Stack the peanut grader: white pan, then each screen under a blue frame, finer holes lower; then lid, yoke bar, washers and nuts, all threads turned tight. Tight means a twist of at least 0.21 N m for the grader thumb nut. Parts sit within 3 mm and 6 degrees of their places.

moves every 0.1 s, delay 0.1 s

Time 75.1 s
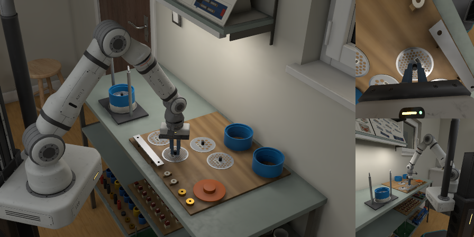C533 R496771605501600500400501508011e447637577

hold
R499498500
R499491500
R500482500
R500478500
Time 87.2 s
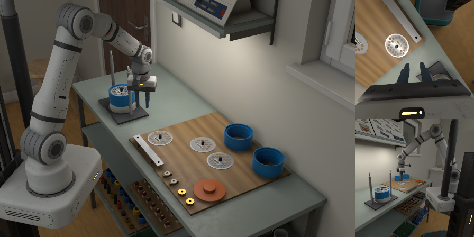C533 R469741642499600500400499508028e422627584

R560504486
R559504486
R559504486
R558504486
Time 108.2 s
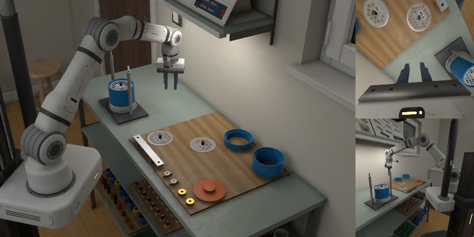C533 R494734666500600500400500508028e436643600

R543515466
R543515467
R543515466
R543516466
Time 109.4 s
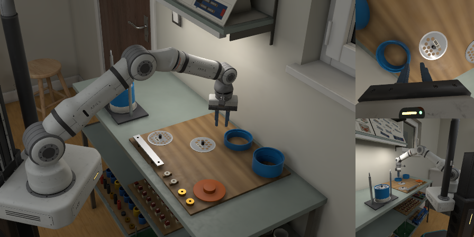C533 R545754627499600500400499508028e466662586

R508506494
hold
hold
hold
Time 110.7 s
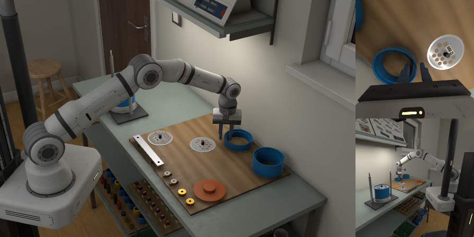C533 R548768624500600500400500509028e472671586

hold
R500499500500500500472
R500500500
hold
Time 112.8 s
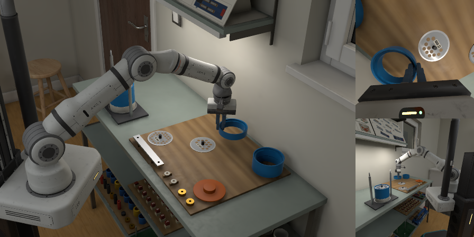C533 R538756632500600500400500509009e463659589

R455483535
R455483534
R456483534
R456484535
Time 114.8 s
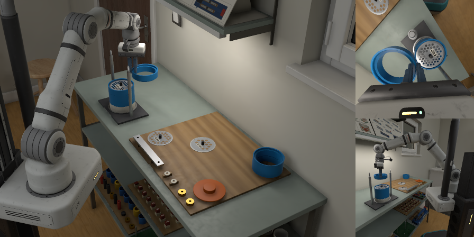C533 R448727694501600500400501509009e415642611

R447503501
R457511497
R471520496
R485525497
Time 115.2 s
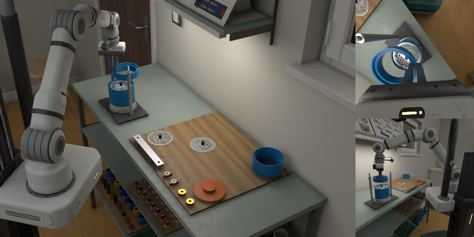C533 R427728695501600500400501509009e406639610

R494526498
R499521499
R500514499
R500506500
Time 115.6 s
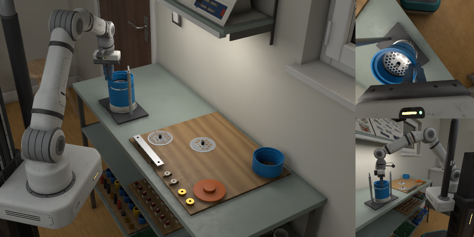C533 R423738694500600500400500509009e405640612

hold
hold
hold
R500500500500500501519
hold
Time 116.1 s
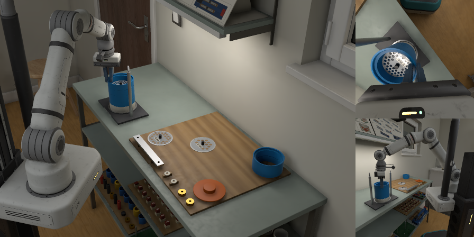C533 R423739695501600500400501509009e405641612

hold
hold
hold
hold
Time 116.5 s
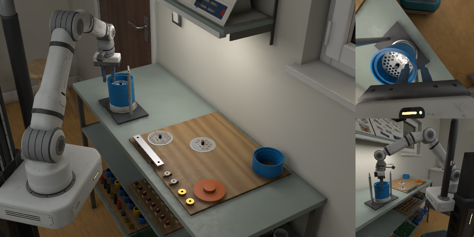C533 R423739695500600500400500509028e405641612

R501494500
R500483499
R502475493
R504474482
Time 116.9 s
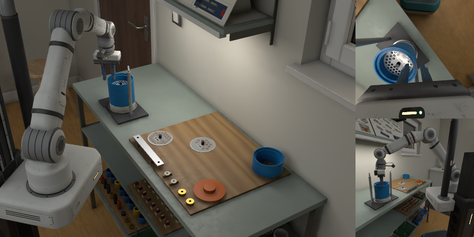C533 R424735694500600500400500509028e405640611

R508477469
R512477458
R516480452
R521485450
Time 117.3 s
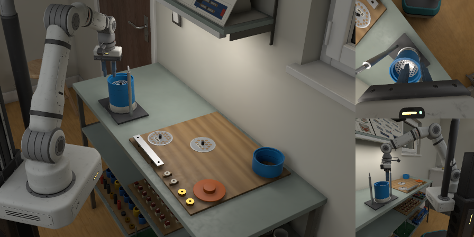C533 R427726681500600500400500509028e405631600

R526493452
R531500455
R535507458
R538512462
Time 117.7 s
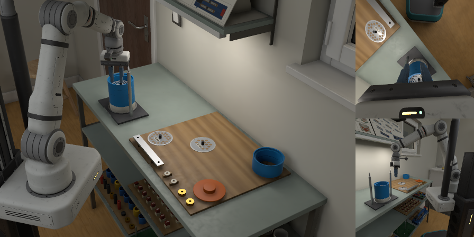C533 R440724660499600500400499509028e407623584

R540517464
R540521466
R539525469
R538528471
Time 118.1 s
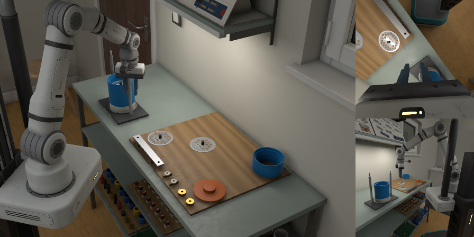C533 R456732647499600500400499508028e414623581

R537532473
R537535475
R535537477
R533539479500500499500
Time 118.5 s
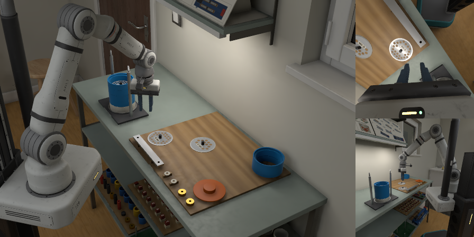C533 R469744638499600500400499508028e421626582

R528537483
R520532488
R512522493
R504511497
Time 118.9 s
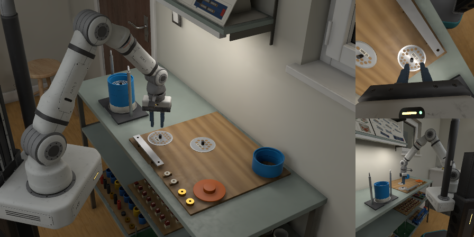C533 R479758631499600500400499508028e432632586

hold
hold
R500499500
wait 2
R502508501
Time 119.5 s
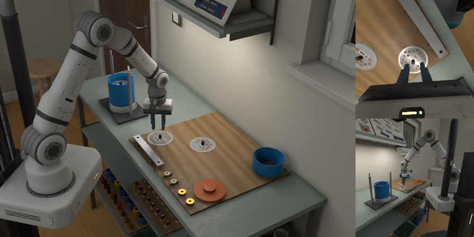C533 R479760631500600500400500508028e433633587

R504517503
R505523503
R504522503
R501518500
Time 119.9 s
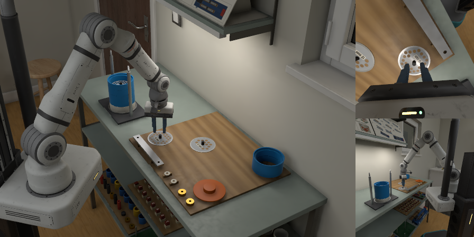C533 R481765632500600500400500508028e436636589

R500514500
hold
R500503500
hold
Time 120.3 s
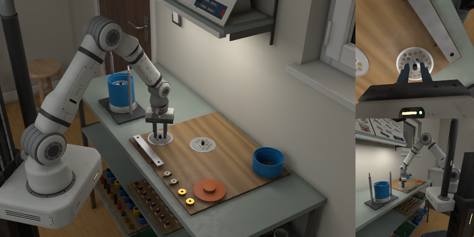C533 R481771632500600500400500508028e439639592

R500500500500500500472
hold
hold
hold
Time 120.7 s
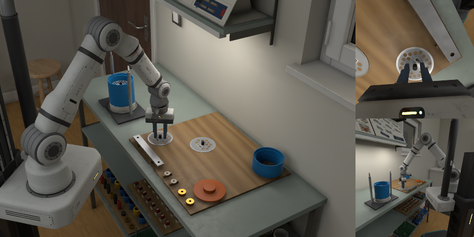C533 R481771632500600500400500508024e439639592

hold
hold
R500495500
R500486500
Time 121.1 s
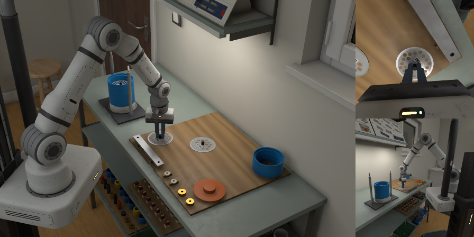C533 R481771632500600500400500508011e439639592

R500479500
R499478500
R499484500
R500491500
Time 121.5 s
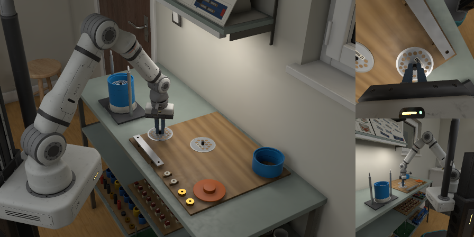C533 R481763632500600500400500508011e436635588

hold
hold
hold
R498491511
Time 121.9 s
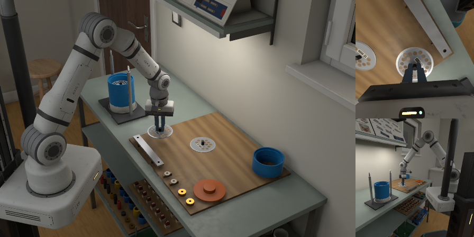C533 R481762632500600500400500508011e435635588

R496481524
R494472539
R493470546
R493469550
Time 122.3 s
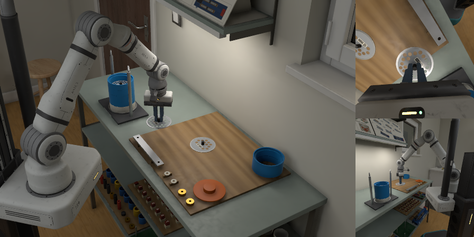C533 R479754643500600500400500508011e433634590

R492470551
R492470551
R491471551
R490471551
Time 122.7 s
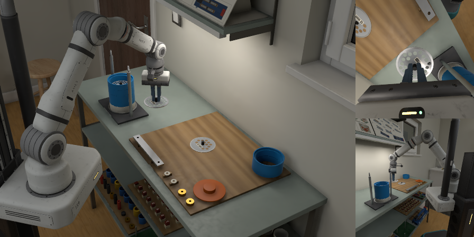C533 R476742663500600500400500508011e429637597

R487472550
R481474547
R473477542500499500500
R463482536
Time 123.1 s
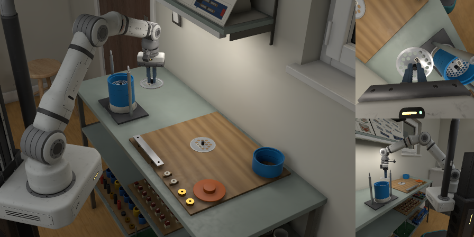C533 R469730685500600499400500508011e425643607

R454485529
R447492519
R444496510
R448503503
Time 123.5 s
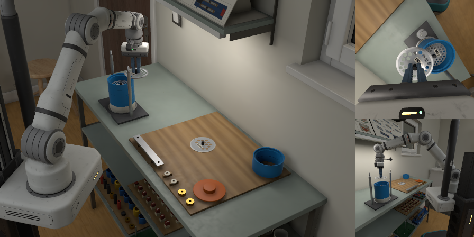C533 R451727693501600499400501508011e418643610

R457508500
R474516499
R488520499
R498519499
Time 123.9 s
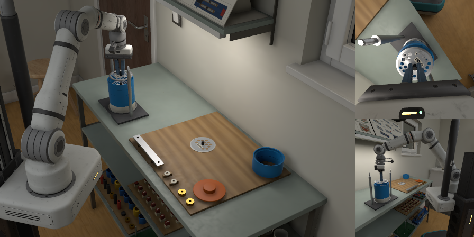C533 R437731693501600500400501508011e410640610

R500514500
hold
R500502500
hold
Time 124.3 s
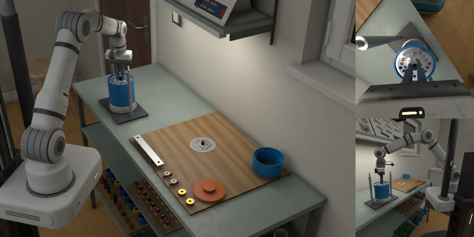C533 R436736693500600500400500508011e411641611

hold
R500500500500500500517
hold
hold
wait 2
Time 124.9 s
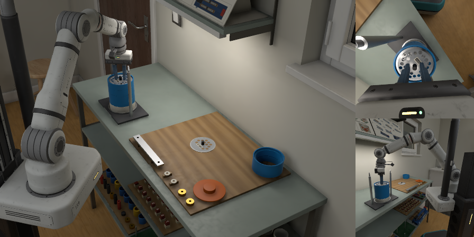C533 R436736693500600500400500508028e411641611

hold
R500494499
R501483499
R507477497
R518480491
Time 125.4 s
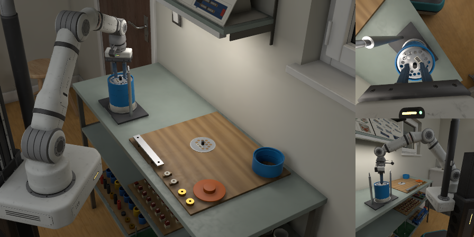C533 R437732693500600500400500508028e410640610

R532486485
R544489479
R550490475
R551492472
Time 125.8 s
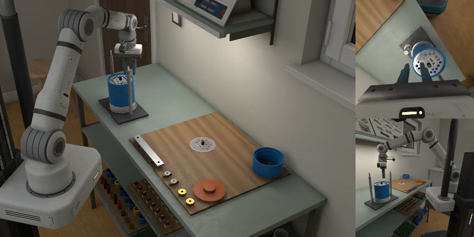C533 R450726687500600500400500508028e415638606

R550495470
R548497468
R547500466
R545503464
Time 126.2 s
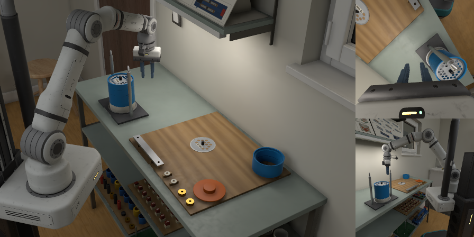C533 R472724673500600500400500508028e425636598

R544506463
R543507462
R542509460
R542510460
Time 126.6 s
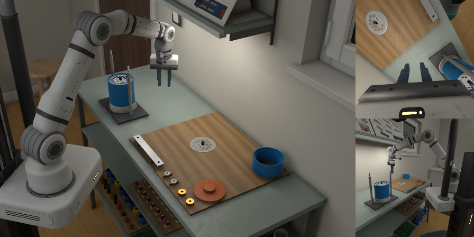C533 R488726660500600500400500508028e430635594

R542510461
R542510461
R542510461
R542510461
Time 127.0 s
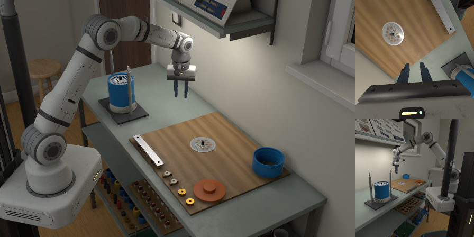C533 R505731644499600500400499508028e438637588

R542510461500501499500
R543510461
R542509461
R542510461
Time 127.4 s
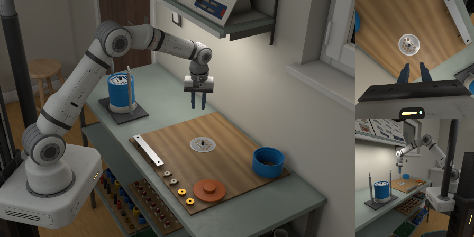C533 R522735628500600500400500508028e447640583

R542510462
R542511461
R542511461
R542511461
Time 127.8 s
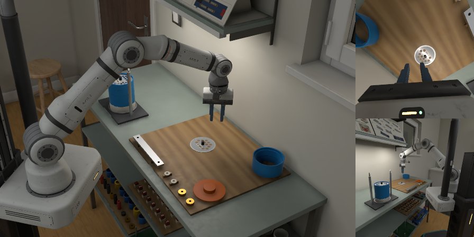C533 R539739613500600500400500508028e458646577

R542511462
R542512462
R541513462
R541513461
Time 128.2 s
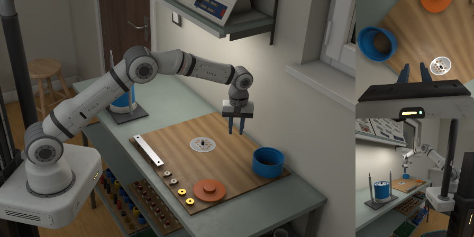C533 R556744597499600500400499508028e469657571

R536514466
R529514473
R519511483
R509505492
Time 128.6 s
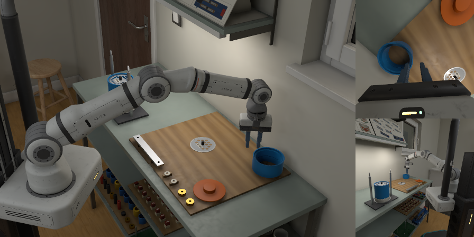C533 R569749585499600500400499508028e479671566

R502501498
hold
hold
hold
R500508500
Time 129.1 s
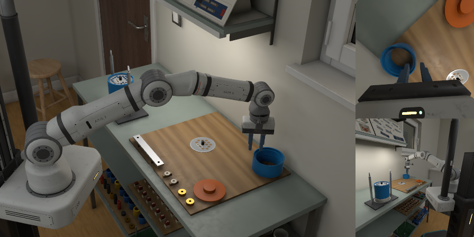C533 R570750584500600500400500509028e481674565

R500517500
R500524499
R501523499
R500518500
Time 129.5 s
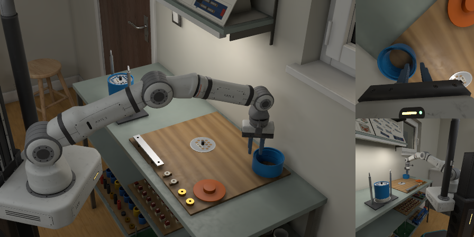C533 R570756584500600500400500509028e482676565

R500513500
R500507500
hold
R500500500
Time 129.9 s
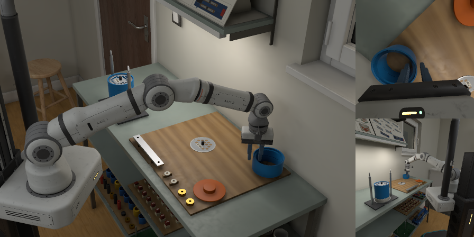C533 R571762583500600500400500509028e483678565

R499499500500500500472
hold
hold
hold
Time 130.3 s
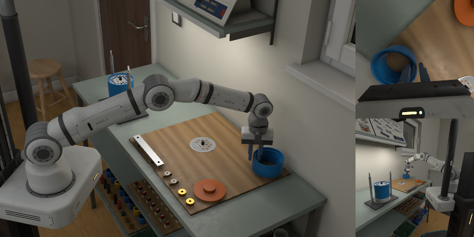C533 R570762583500600500400500509017e483678565

R500500500
hold
R500499500
R500492500
R500485500
